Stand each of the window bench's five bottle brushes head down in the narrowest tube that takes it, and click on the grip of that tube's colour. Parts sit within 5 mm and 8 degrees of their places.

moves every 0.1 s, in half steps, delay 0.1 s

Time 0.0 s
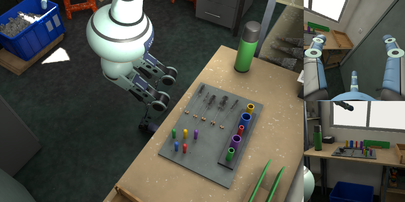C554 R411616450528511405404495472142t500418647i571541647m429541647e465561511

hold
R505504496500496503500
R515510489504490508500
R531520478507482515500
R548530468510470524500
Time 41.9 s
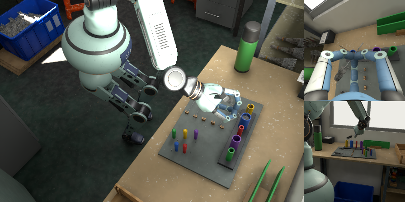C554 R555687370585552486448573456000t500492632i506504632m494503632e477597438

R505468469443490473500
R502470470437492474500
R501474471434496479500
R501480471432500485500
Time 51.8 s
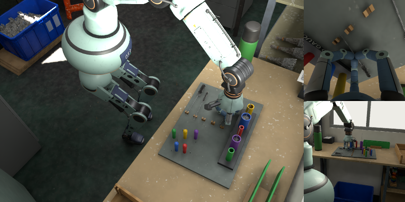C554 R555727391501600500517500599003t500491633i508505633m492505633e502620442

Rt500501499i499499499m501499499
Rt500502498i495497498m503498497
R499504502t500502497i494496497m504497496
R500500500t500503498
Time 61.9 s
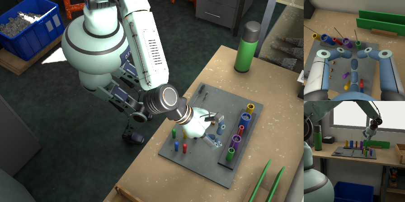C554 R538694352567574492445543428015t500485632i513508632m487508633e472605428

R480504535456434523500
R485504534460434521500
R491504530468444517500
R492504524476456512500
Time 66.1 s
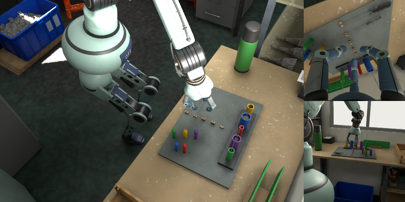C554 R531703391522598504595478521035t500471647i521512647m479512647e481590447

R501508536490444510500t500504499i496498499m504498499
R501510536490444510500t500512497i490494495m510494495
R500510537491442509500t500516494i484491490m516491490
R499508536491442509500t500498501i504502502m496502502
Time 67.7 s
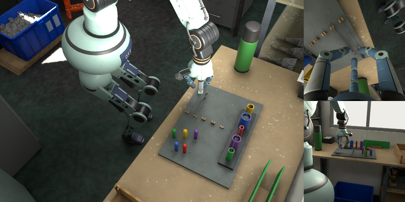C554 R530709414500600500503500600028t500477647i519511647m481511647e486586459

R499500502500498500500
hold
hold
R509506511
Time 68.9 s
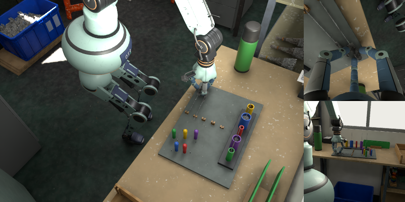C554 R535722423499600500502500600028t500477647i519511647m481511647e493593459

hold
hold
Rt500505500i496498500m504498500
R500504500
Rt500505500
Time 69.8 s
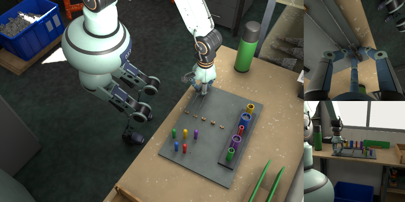C554 R535723423500600500502500600021t500483647i518511647m485509647e494593459

Rt500507499
Rt500508499
Rt500508498m499500500
Rt500508499i499498499
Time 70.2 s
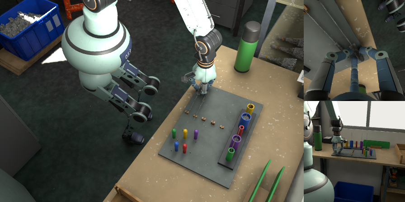C554 R535723423500600500502500600020t500487648i519512647m484509647e494593459

Rt500505498i496496498m503498499
Rt500507496i492493496m507496497
Rt500510494i487490494m511494495
Ri487490494m509495495
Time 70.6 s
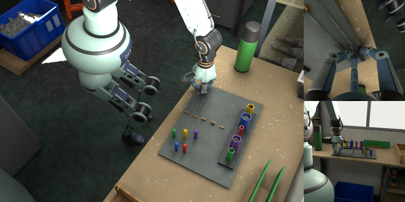C554 R535723423500600500502500600017t500490648i519514647m487508646e494593459

R500504500501500498500
R500504500
hold
hold
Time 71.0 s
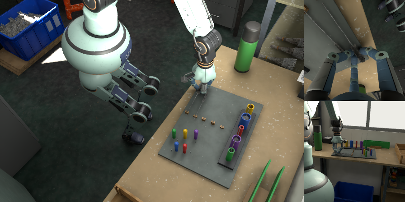C554 R535723423500600500502500600011t500491647i518513646m492504643e494593458

R503496500
R507488497
R521484495
R536486491
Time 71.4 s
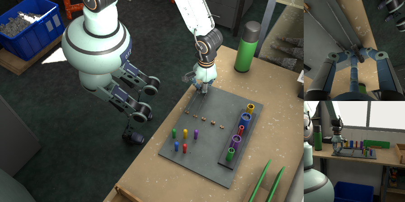C554 R536721423500600500502500600011t500491647i517514647m492504643e493593459

R552494486500498500500
R561500485500496500500
R554506487
R537510490
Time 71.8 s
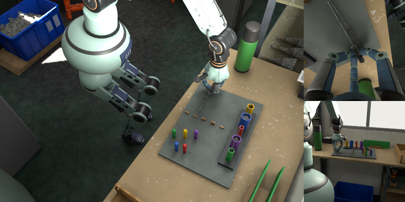C554 R547720420500600501500499600011t500491647i517514647m492504643e497597458

R519512494
R508512499
R503508500
hold
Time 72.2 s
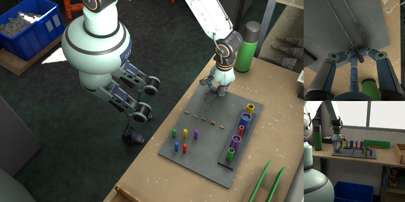C554 R551723419500600500500500600011t500491647i517514647m492504643e500602457

hold
Rt500505498i495494498m502500500
Rt500499500i500499500m501500500
Rt500498500i502501500m498501500
Rt500496500i504502500m496502500
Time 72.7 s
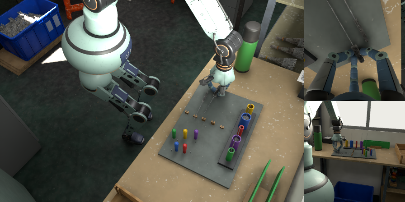C554 R551723418500600500500500600012t500491647i517515647m491504643e500602457

Rt500487499i507503499m491506501
Rt500487500i508501500m490507503
Rt500492500i507500500m494505503
Ri502498500
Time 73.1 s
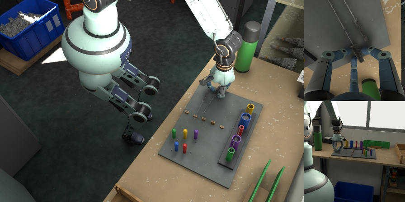C554 R551723419500600500500500600029t500479646i523517646m484508644e500602457

R500492500i501498500m499501501
R500478500
R500468500i497498500
R500470500i494497500
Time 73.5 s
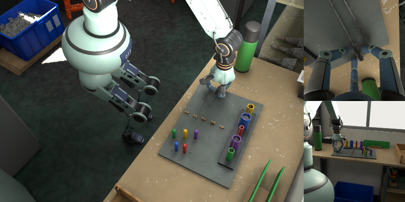C554 R551720419500600500500500600034t500477647i526515646m481511646e500600457

R500478500i494497500
hold
hold
hold
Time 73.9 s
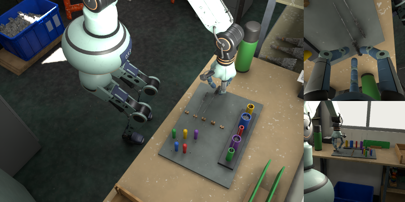C554 R551716419500600500500500600030t500477647i521512646m481511646e498598458

R493494490
R484486481500502500500
R476476472500506500500
R472474467500508500500
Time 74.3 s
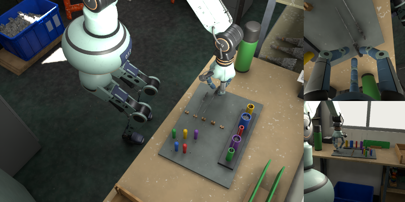C554 R550714417500600500501500600029t500477647i520511646m481511646e497597458

R476478472499506502500
R484486481
R493492490500502500500
R495496494
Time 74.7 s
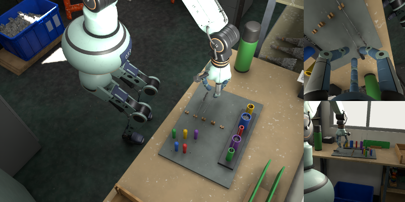C554 R545710411500600500505500600029t500477647i520511646m481511646e493595456

hold
hold
hold
hold
hold
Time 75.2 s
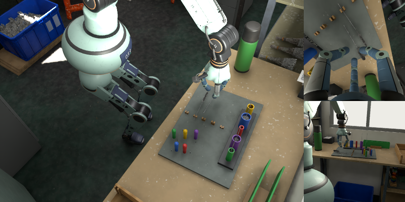C554 R544709410500600500506500600029t500477647i520511646m481511646e493594456

hold
R509504514
R519510528
R528526543
R532542548500502500500
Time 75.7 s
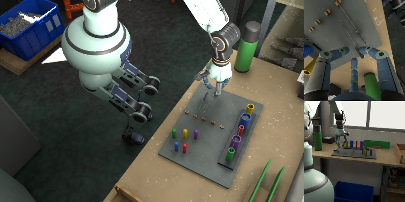C554 R547711414500600500506500600029t500477647i520511646m481511646e494595457

R523552534
R508550513
R500538503
R500522500
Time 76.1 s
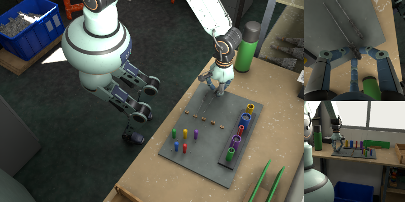C554 R551722420500600500507500600029t500477647i520511646m481511646e500600458

R500510500
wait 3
R500502500i499500501
Rt500501500
hold
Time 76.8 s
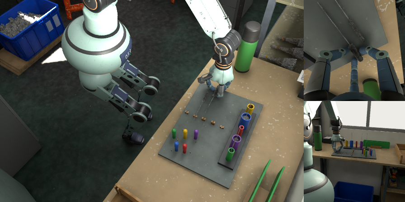C554 R551723420500600500507500600029t500477647i520511646m481511646e500601457

hold
hold
Rt500505500i495498500m504498500
hold
Rt500505500i495497500
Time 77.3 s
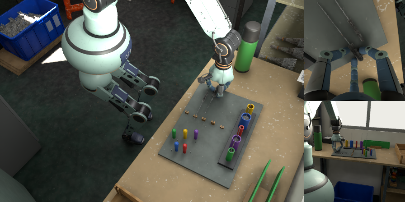C554 R550723420500600500506500600027t500479647i519511647m482510646e500601457

Rt500501500i500499500m504498500
Rm504498500
Rt500502499i498499499m501500499
Rt500506497i493496497m504498497
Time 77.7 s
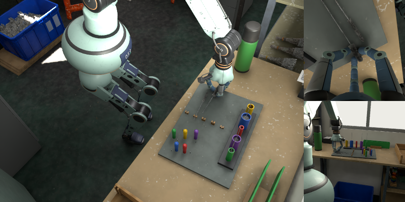C554 R551723420500600500507500600022t500482647i518510647m485509647e500601457

Rt500509496i489494495m508495495
Rt500510496i487492494m511494495
Rt500508497
Rm508497496
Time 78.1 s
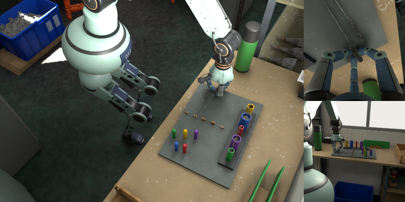C554 R551723420500600500507500600016t500486646i517510646m488506645e500601457

Rm507498497
Rm507499497
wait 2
R504496498500496500500
R508492496500492500500
R508498496498490499500
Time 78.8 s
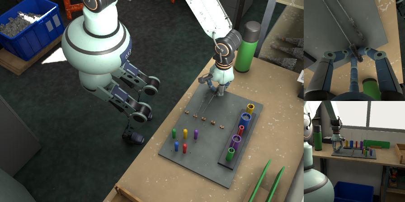C554 R551722420500600500504500600016t500486646i517510646m488506645e500601457

R507504497498492499500i488491494m508500497
hold
R503502500
Ri488493494m507496496
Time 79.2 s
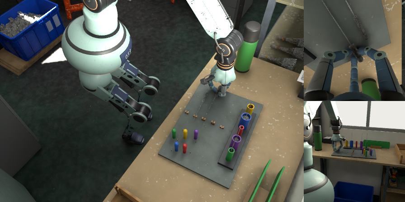C554 R552723419500600500500500600016t500486646i517510647m488507645e501602457

R500500500
hold
Rt500503498i492494496m504499498
Rt500497500i498498499m498503501
Rt500493501i503501500m494506502
